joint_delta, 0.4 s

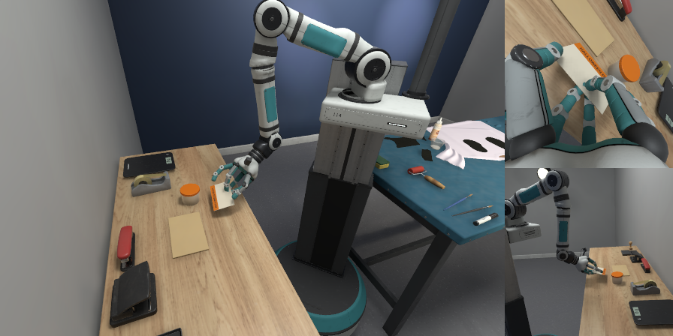R joints 64 62 127 -33 -62 102, 376 -368 1014, 72 -37 -58, -59 -76 -25, 83, tips 0 -70 146, 3 -1 142, 41 57 146, -5 8 148, -9 -4 148. Torso joints 971. Camera 1040 19 1595, -78 -34 -53, -41 91 3

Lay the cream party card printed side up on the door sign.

R372478459548584548498t500500500i484506487m500500500r510487490l514504492
